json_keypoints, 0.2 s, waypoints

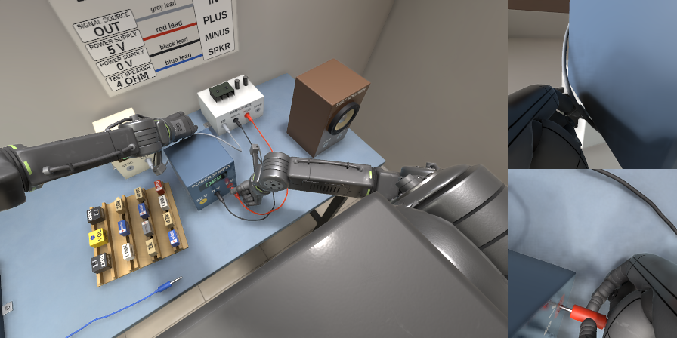R 409 -156 835, 42 76 -50, -5 -53 -85, 1, tips 14 28 90, 16 46 92, 6 37 53, -8 36 47, -18 35 42. L 608 -102 942, 68 4 -73, 2 100 7, 61, tips 13 11 103, 13 -89 104, 5 -37 62, -8 -34 56, -18 -33 50. Base. Head -32 57. Camera 112 -39 1465, 45 -29 -84, -53 -85 0
{"right": {"points": [358.3, -247.0, 894.6, 409.3, -150.4, 843.8, 408.1, -161.7, 825.6], "thumb": [13.9, 27.6, 90.1], "index": [16.1, 46.0, 91.7], "middle": [5.5, 37.4, 52.8], "ring": [-8.4, 35.9, 46.7], "little": [-18.3, 35.1, 42.3]}, "left": {"points": [526.0, -107.3, 1029.6, 608.3, -62.1, 944.6, 606.7, -142.8, 938.8], "thumb": [12.9, 10.8, 102.9], "index": [12.8, -88.9, 103.8], "middle": [5.4, -36.5, 62.1], "ring": [-8.2, -33.8, 55.7], "little": [-17.8, -33.0, 50.0]}, "base": [0.0, 0.0, 0.000], "head": [-0.561, 1.003]}

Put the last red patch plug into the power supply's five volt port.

{"right": {"points": [358.9, -246.5, 894.8, 409.7, -150.2, 843.3, 408.6, -160.8, 826.4], "thumb": [17.0, 46.6, 80.1], "index": [19.4, 29.1, 79.7], "middle": [5.5, 37.4, 52.7], "ring": [-8.5, 36.1, 46.4], "little": [-18.0, 35.1, 42.3]}, "left": {"points": [522.0, -107.3, 1029.8, 604.2, -62.3, 944.8, 602.7, -142.8, 939.0], "thumb": [13.4, 10.3, 103.3], "index": [12.7, -88.4, 103.7], "middle": [5.4, -36.6, 61.9], "ring": [-8.2, -33.8, 55.8], "little": [-17.3, -33.0, 49.3]}, "base": [0.1, 0.1, 0.000]}
